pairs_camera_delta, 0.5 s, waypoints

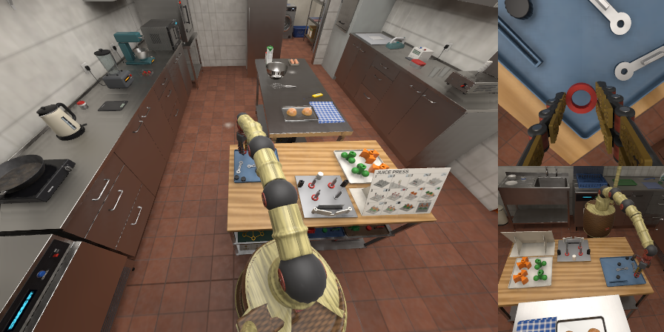R -39 -118 1246, 0 62 79, -60 63 -49, 40. Base. Camera 1792, 0 -62 -78

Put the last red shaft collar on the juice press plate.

position x=+10 y=-47 z=-71 rotation rx=-0.3 ry=+0.1 rz=+0.0 grip=-9 | base forward=+0 left=+0 turn_left=+0.0
